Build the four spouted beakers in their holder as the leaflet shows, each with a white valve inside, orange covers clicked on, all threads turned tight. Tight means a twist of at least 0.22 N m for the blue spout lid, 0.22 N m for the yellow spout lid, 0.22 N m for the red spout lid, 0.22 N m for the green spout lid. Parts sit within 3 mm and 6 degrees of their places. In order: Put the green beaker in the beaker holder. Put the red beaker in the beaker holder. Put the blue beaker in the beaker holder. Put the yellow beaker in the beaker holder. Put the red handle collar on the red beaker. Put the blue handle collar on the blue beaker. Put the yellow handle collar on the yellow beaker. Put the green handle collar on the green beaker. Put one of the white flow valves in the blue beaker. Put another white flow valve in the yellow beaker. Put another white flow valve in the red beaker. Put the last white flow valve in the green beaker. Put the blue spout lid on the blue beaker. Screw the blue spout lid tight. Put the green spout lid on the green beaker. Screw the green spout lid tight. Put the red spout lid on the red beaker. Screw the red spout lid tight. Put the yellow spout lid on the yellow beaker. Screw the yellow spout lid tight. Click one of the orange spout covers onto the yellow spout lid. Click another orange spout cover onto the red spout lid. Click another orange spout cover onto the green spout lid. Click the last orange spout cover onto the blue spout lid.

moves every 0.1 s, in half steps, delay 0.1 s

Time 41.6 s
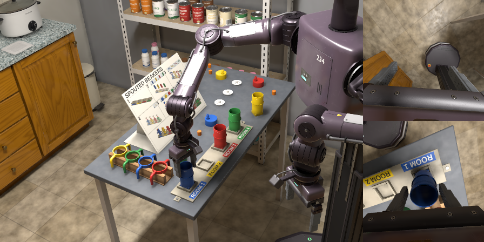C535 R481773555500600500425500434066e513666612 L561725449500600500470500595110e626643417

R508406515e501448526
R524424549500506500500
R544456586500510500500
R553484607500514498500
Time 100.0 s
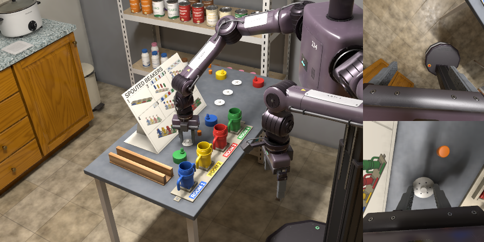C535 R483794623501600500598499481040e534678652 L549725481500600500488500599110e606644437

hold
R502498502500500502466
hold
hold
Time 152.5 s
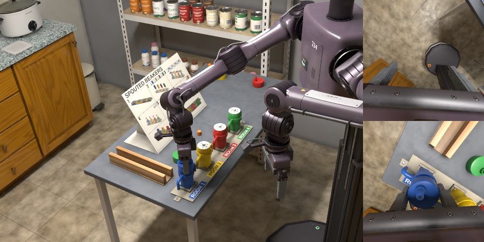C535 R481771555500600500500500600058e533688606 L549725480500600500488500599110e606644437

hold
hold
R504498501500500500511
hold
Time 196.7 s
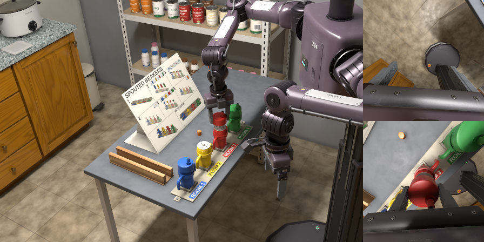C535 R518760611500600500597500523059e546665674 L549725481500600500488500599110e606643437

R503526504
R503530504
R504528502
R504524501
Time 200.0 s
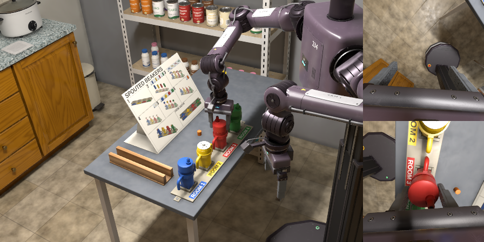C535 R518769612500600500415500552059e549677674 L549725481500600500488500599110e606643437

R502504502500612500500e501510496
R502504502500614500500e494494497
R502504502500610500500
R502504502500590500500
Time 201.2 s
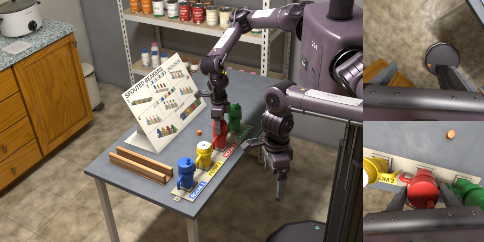C535 R518770612500600500523500597069e550679674 L549725481500600500488500599110e606643437

R502498500500440500500
R502498502500416500500
R504500502500400500500
R504500501500394500500e492486497
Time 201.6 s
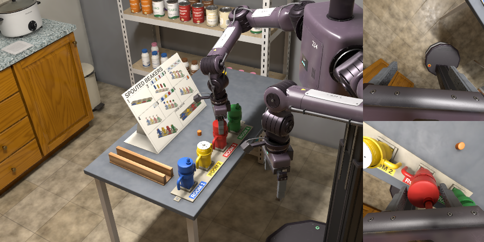C535 R518770612500600500473500596069e549677674 L549725481500600500488500599110e606643437

R502500500500394500500
R500498500500394500500
R504500502500394500500
R502498502500394500500
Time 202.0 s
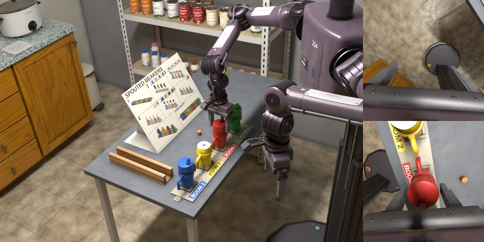C535 R518770612500600500412500547069e548674674 L549725481500600500488500599110e606643437

R502498500500394500500e491486495
R502500500500394500500
R502498500500394500500
R502498500500394500500
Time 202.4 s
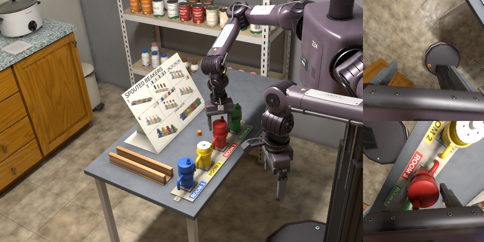C535 R518770612500600500405500469069e547672673 L549725481500600500488500599110e606643437

R502500500500394500500e492486497
R502500502500394500500
R502498502500394500500
R502498500498394500500e493484495
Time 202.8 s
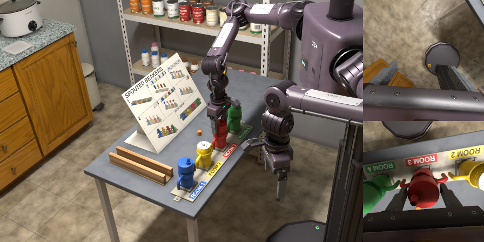C535 R518770612500600501457501410069e545669672 L549725481500600500488500599110e606643437

R504500501498396500500
R502498502500406502500
R502498502500424502483
R502498500500458500500
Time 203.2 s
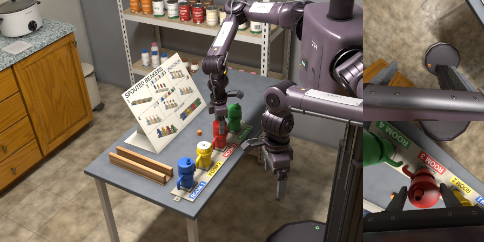C535 R518770612500600500522500402069e545667672 L549725481500600500488500599110e606643437

R502500500500486500500
hold
R502500502
hold
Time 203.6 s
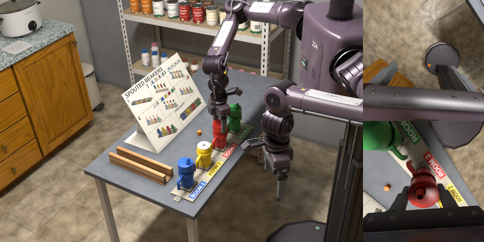C535 R518770612500600500540500409058e545666672 L549725481500600500488500599110e606643437

R502500502500502500492
R502500502500508500500
R502500502500518500500
R502500502500538500500
R502500502500558500500
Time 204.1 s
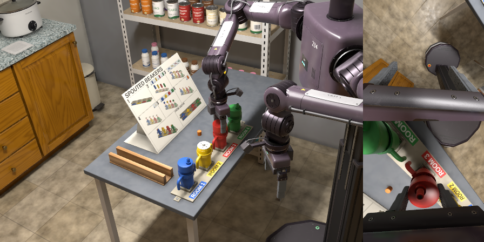C535 R518770612500600500531500405058e545667672 L549725481500600500488500599110e606643437

R502500502500580500500e499508496
R502500502500598500500
R502500502500606500500
R502500502500608500500
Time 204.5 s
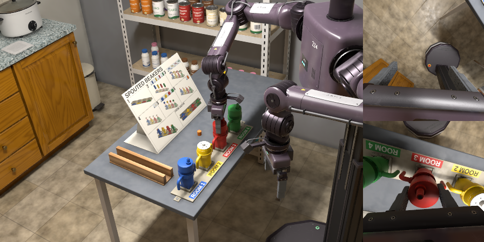C535 R518770612500600500458500409058e546669673 L549725481500600500488500599110e606643437

R502500502500608500500e501512496
R502500500502606500500
R502502500502606500500
R502500502500608500500
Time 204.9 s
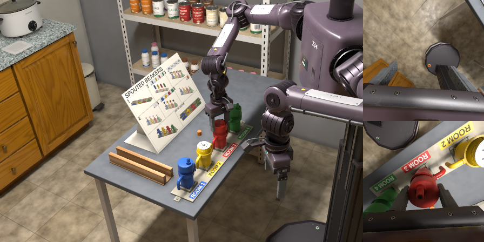C535 R518770612500600500405500468058e547672673 L549725481500600500488500599110e606643437

R502500502500608500500e502508500
R502500502500606500500
R502502502500606500500
R502502502500606500500
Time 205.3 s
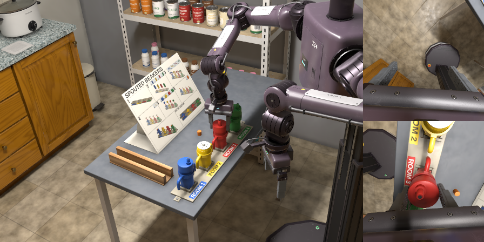C535 R518770612500600500407500538058e548674674 L549725481500600500488500599110e606643437

R502502502500608500500
R502502502500608500500e500508498
R502502502500606500500
R502502502500604500500
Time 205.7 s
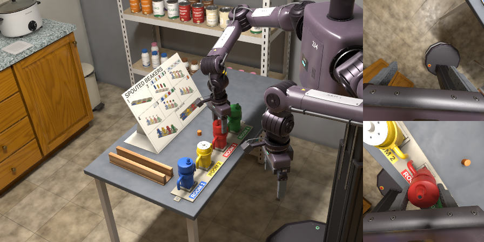C535 R518770612500600500474500596058e549677674 L549725481500600500488500599110e606643437

R502500502500588500500
R502500502500564500500
R502500502500536500500
hold
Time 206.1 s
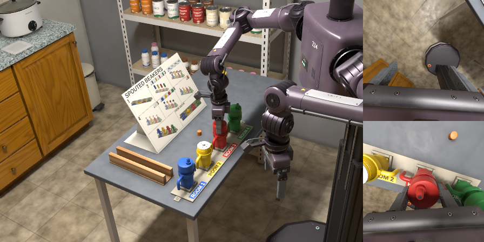C535 R518770612500600500521500598058e550679674 L549725481500600500488500599110e606643437

hold
R502500502502500500511
hold
hold
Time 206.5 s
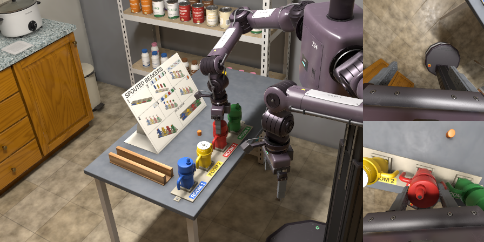C535 R518770612500600500524500597058e550679674 L549725480500600500488500599110e606643437

R502500502
hold
hold
R502498500500494502500
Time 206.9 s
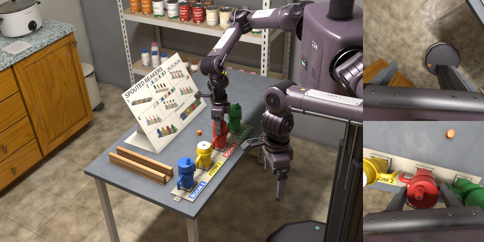C535 R518771612500600500524500597069e550679674 L549725481500600500488500599110e606643437

R502498500500468502500
R502500500500438500500e492488497
R502500500500414500500
R502498500500398500500
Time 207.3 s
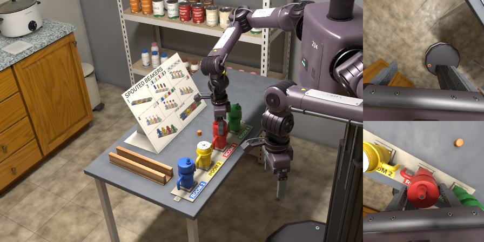C535 R518771612500600500482500598069e549677674 L549725481500600500488500599110e606643437

R502498500500390500500
R502500500500388500500
R502500502500390500500e491486495
R502498502500390500500
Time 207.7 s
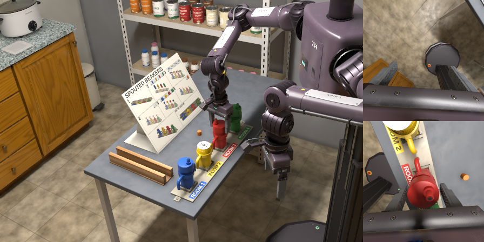C535 R518771612500600500415500552069e548675674 L549725481500600500488500599110e606643437

R502498500500388500500
R504498501500388500500
R502498500500390500500e491488493
R502500500500390500500
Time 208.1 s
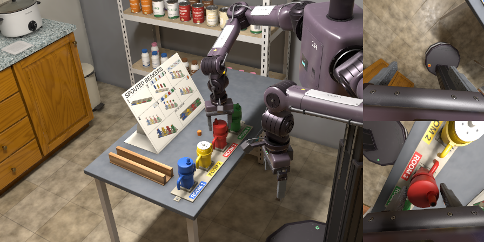C535 R518771612500600500404500471069e547672673 L549725481500600500488500599110e606643437

R502500502500390500500
R502500502500388500500e492484497
R502498500500388502500
R502498500500390502500
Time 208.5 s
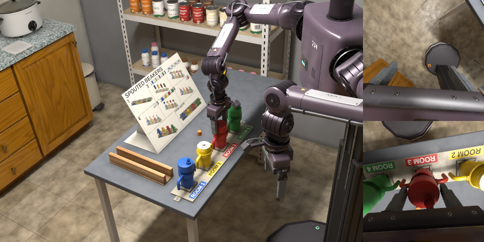C535 R518771612500600500458500409069e546669672 L549725481500600500488500599110e606643437

R504498502500390500500
R502498502500392500500e491482493
R502500500500406500500
R502500500500424500483
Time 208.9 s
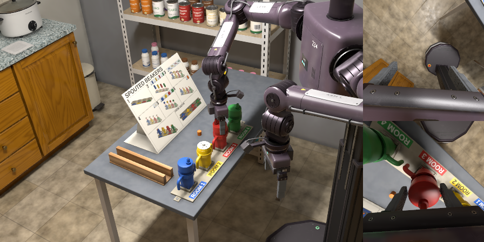C535 R518771612500600500535500406069e544666672 L549725481500600500488500599110e606643437

R502500500500456500500
hold
R502498502500498500500
hold
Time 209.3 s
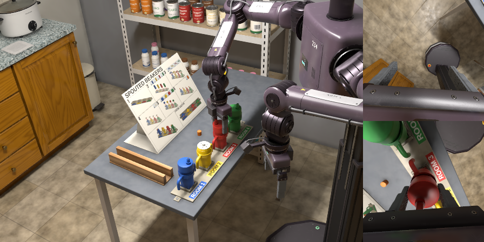C535 R518771612500600500553500415059e544666671 L549725481500600500488500599110e606643437

hold
R502498502500502500492
R502498502500508500500
R502498502500518500500
R502498502500538500500
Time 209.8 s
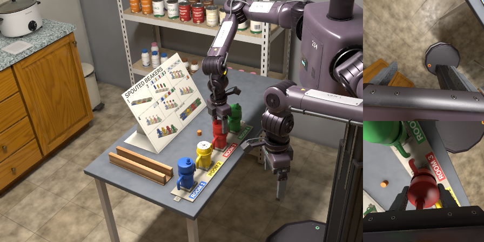C535 R518771612500600500549500413059e544666672 L549725481500600500488500599110e606643437

R502498502502558500500
R502498500502580500500
R502500500502596500500e500510500
R502500502500602500500
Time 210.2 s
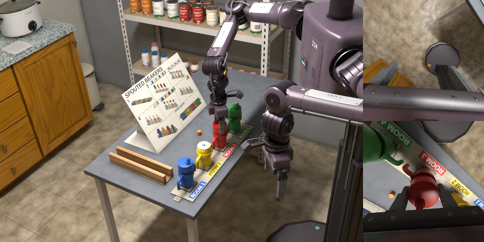C535 R518771612500600500501500400059e545668672 L549725481500600500488500599110e606643437

R502498502500602502500
R502498502500604502500
R502498502500604500500e500508498
R502498500500602500500
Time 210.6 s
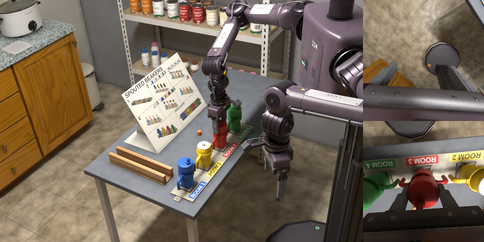C535 R518771612500600500437500422059e546671673 L549725481500600500488500599110e606643437

R502498500502602500500
R502498500500604500500
R502500502500604500500
R502500502500604500500e500508498
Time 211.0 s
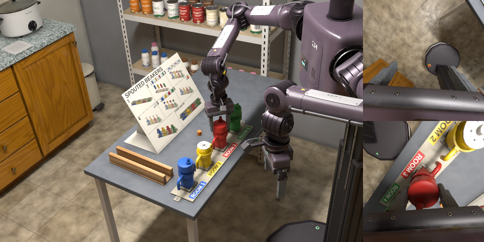C535 R518771612500600500400500499059e548674674 L549725481500600500488500599110e606643437

R502498502500604500500
R502498502500604500500
R502498500502604500500
R502498500502604500500
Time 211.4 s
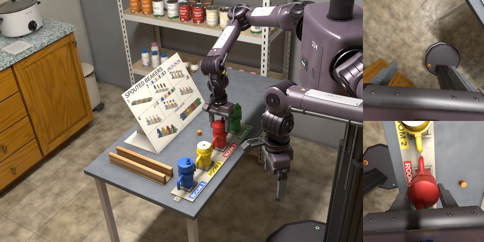C535 R518771612500600500429501570059e549676674 L549725481500600500488500599110e606643437

R502500502500600500500e500506498
R502500502500586502500
R502498502500570502500
R502498502500548500500
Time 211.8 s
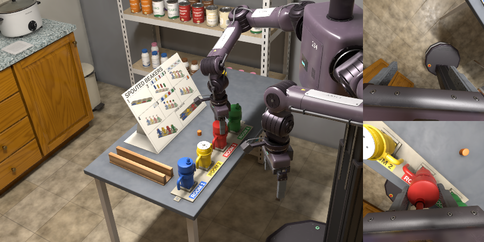C535 R518771612500600500484500599059e549677674 L549725481500600500488500599110e606643437

R500498502500530500500
R500498502502516500500
hold
R502498502
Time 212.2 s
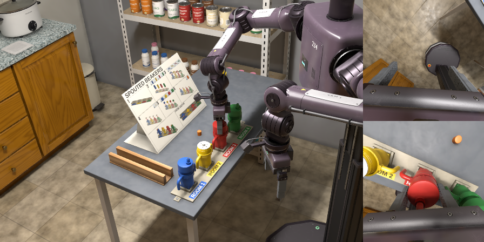C535 R518771612500600500507500600059e550678674 L549725481500600500488500599110e606643437

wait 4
R501498504
hold
hold
R501498504500506500514
hold
hold
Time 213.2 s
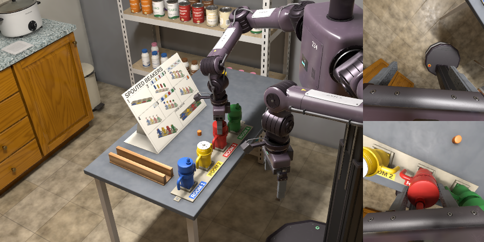C535 R518771612500600499507501600059e550678674 L549725480500600500488500599110e606643437

hold
hold
hold
hold
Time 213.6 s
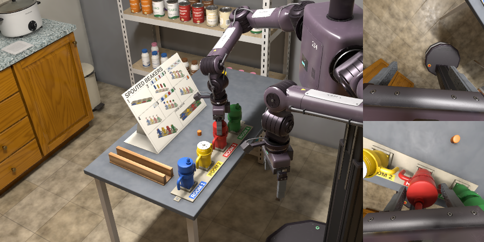C535 R518771612500600500509500600073e550678674 L549725481500600500488500599110e606643437

hold
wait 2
R504500501
R504500499
hold
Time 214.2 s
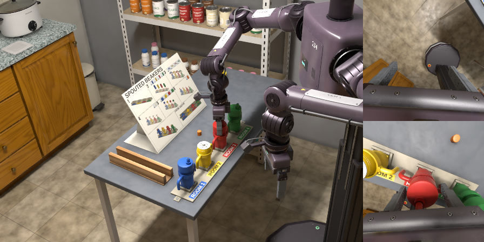C535 R518771612500600500510500599073e550678674 L549725481500600500488500599110e606643437

hold
hold
R502478502
R502452502500498500511e495470505
R505424509500492500500e497448512
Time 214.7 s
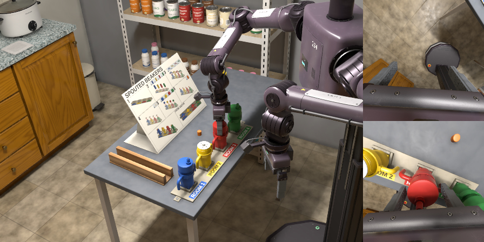C535 R518768612500600500510500600073e550675675 L549725481500600500488500599110e606643437

R512408520500484500500
R528426550500464500500
R540458582500446500500
R546488597500436500500
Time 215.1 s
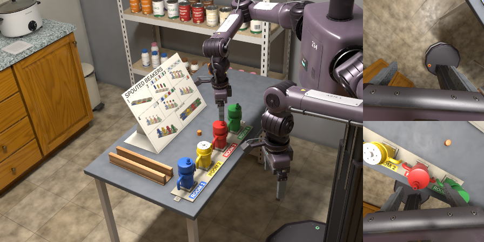C535 R522752619500600500489500599084e559666684 L549725480500600500488500599110e606643437

R546508597500432500500
R545518592500430500500
R543520588502426500500
R544522584502424500500
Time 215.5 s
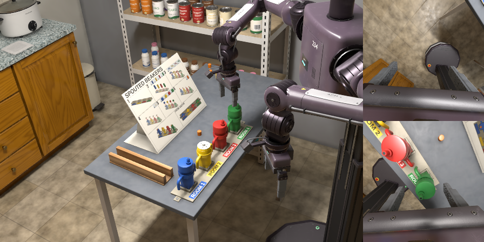C535 R532753640500600500441500581084e580662694 L549725481500600500488500599110e606643437

R542522584500424500500
R542520584500422500500
R542520584500422500500
R542520582500422500500
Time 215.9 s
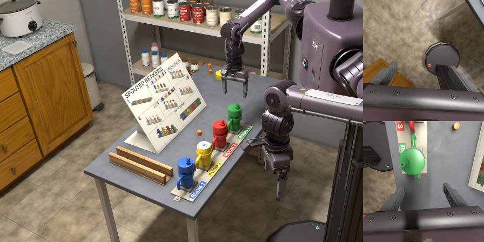C535 R541758659500600500406500535084e598657697 L549725481500600500488500599110e606643437

R540520582500422500500e557482499
R540520582502422500500e555484497
R540520582500422502500
R544522584500422500500
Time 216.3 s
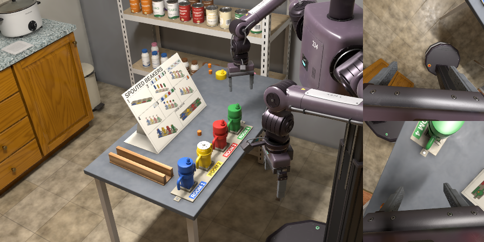C535 R549763677500600500403500477084e610653696 L549725481500600500488500599110e606643437

R544522586500424500500
R545524588500426500500
R545528588502430502500e508490497
R542538584502436502500e500496500
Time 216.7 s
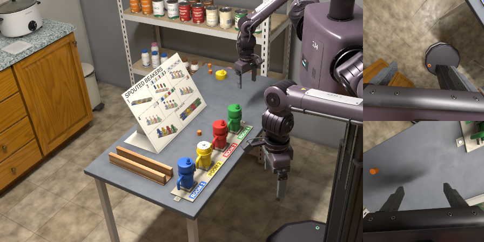C535 R559769697501600500430500429084e613648695 L549725481500600500488500599110e606643437

R539544577500442502500
R529546554500456500500
R515538528502472500500
R507522509502486500500
